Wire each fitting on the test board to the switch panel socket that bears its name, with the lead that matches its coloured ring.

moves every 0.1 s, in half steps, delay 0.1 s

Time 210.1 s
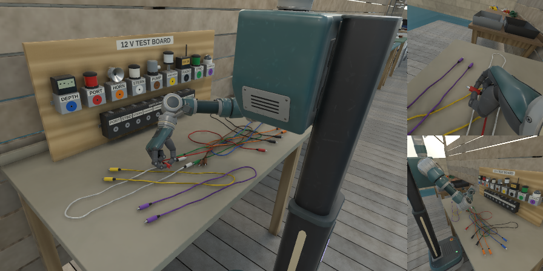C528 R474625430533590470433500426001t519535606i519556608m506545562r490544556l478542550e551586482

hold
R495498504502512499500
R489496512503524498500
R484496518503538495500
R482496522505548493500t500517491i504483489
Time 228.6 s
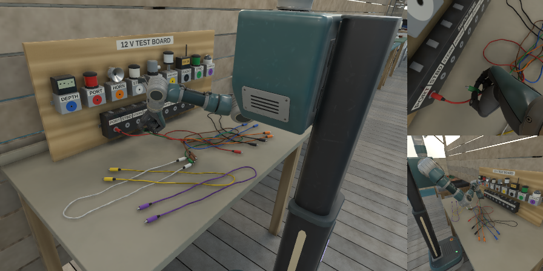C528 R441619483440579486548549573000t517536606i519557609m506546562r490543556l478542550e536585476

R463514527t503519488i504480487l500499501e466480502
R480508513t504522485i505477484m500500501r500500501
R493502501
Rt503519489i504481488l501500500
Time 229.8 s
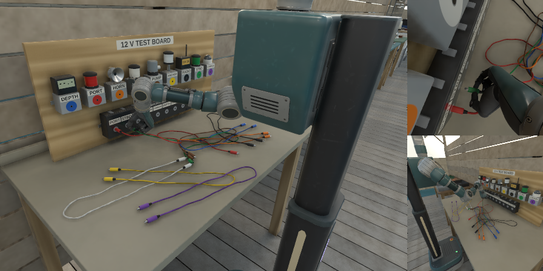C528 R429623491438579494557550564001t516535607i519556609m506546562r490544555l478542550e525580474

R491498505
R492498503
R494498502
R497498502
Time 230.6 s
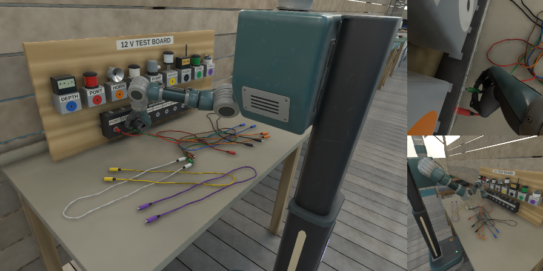C528 R426623494438579496560550563001t515535607i519556609m506546562r490544555l478542550e522579473

R498494501504504505500t507529477i507473477
Rt507531474i508471473
hold
hold
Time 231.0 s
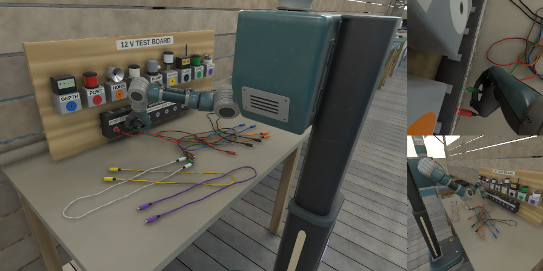C528 R425623494436577500561550561000t516536607i518556609m506546562r490544555l478542550e522579473

R497494502503498500500i508470473
R494494505
R492492506501498502500
R491492507
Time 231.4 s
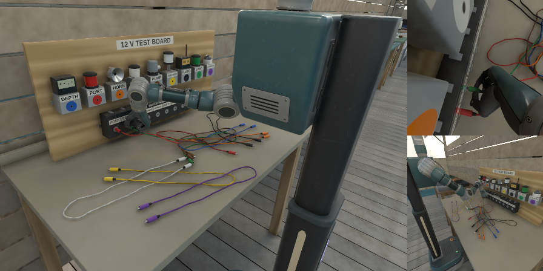C528 R425623494436577500560550562000t516537606i518557609m506546562r490544555l478542550e522579473

R490490510
R489490512
R487490510
R489490509
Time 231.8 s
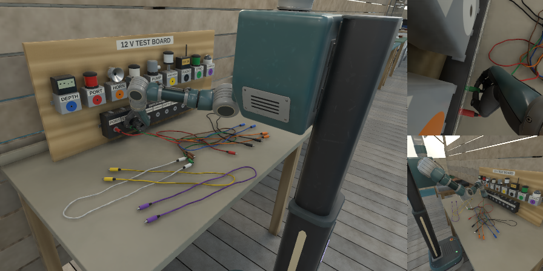C528 R424622495436577500560550562000t515538606i518558608m506546562r490544555l478542550e521578473

hold
hold
hold
hold
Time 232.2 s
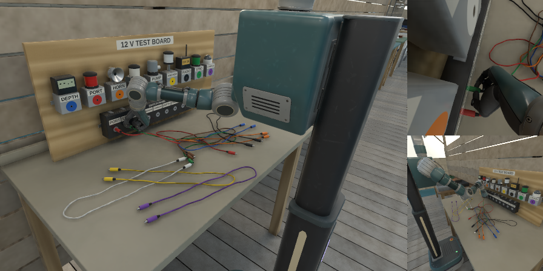C528 R423622495436577500560550562000t514538606i518559608m506546562r490544555l478542550e520578473

R494492505
R497494502
R500496500
R503498498
R503498498
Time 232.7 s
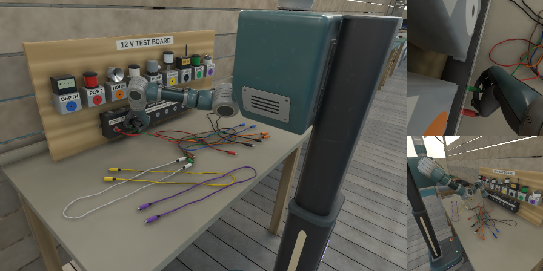C528 R423622495436577500560550562000t514538606i518559608m506546562r490544555l478542550e521578473

hold
hold
Rt507526479i507471477m500499501r500499501l500500501
Rt505515491i504483489m500499505r500500503l501498503
Rt503499499i500500497m500498509r500498508l501497505
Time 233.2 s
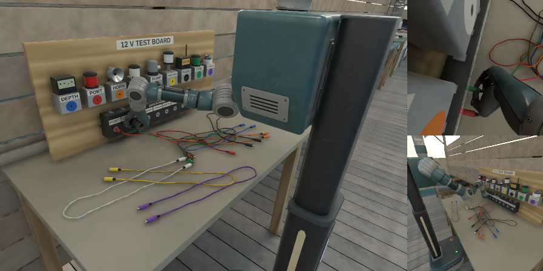C528 R424622495436577500560550563000t515538606i518558608m506545563r490543556l478542551e521579473

R500496497t502491500i499507499m500500508r500498506l501498507
Rt502490500i499508499m500500507
Rt501491501i499507501m500499503r500500502l500500503
Rt500498501i500502501m500500502r500500502l500500502
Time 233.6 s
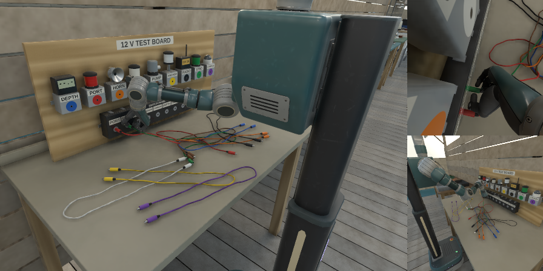C528 R424622495436577500560550563008t517530606i518564607m506544572r490541563l479539558e521579473

Rt500501500m500500501r500500502
R511492494t500499500i500501500r500500502
R527478492r500499502
R546462484498500501500t499498500e539512520
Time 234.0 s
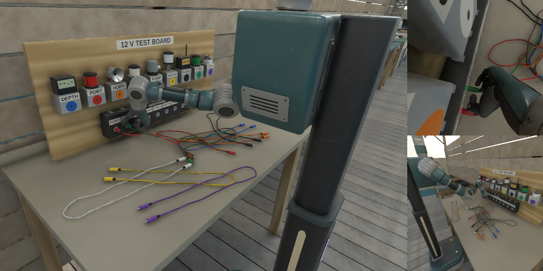C528 R425621495436577500560550563013t518527607i518567608m506544574r490541565l478539560e522579473

R562452469497500505500e555518521
R572452453493500508500e564528513
R572456440489500512500e565532502
R566462438487500513500e560530496
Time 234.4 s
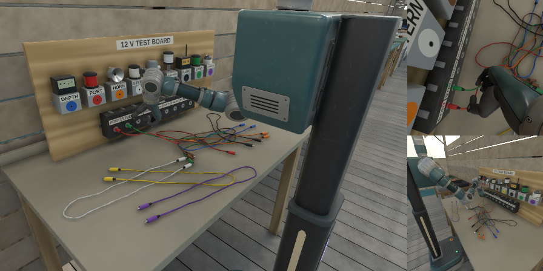C528 R436612489433574498558554561014t517526607i517568608m506544574r490540566l478539560e533583477

R561468442487500513500
R550474450489500509500
R538480465492500506500
R523488477495500504500
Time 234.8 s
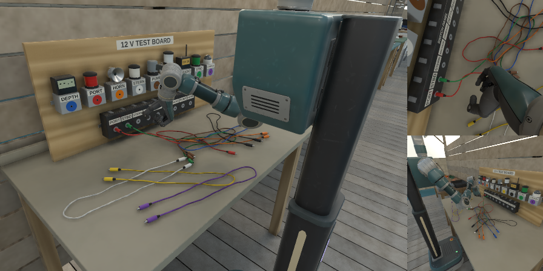C528 R450605477427568491553564555014t517526607i517568608m506544574r490540566l478539560e545589475

R510494487
hold
hold
hold
hold
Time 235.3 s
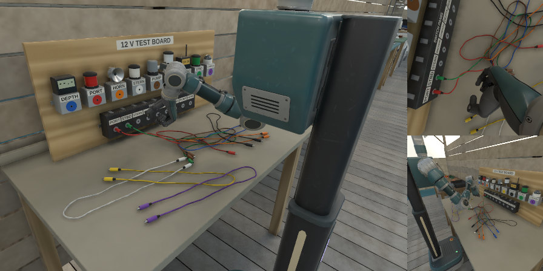C528 R452604475426567490552566554014t517526607i517568608m506544574r490540566l478539560e547591474

R500500500501498502500
R497502502504496505500
R492504506508492507500e510504500
R490504510511490507500e512506496
R488504514515486509500e515508493
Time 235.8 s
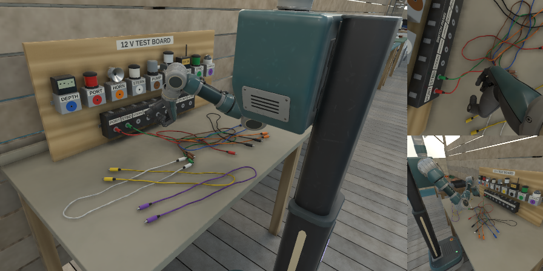C528 R452604475425565490550566556014t517526607i517568608m506544574r490540566l478539560e548591474

R486504518519482511500e519508492
R487504523524480511500e524510491
R487504526530478512500e527512489
R488502527536474510500e530512486
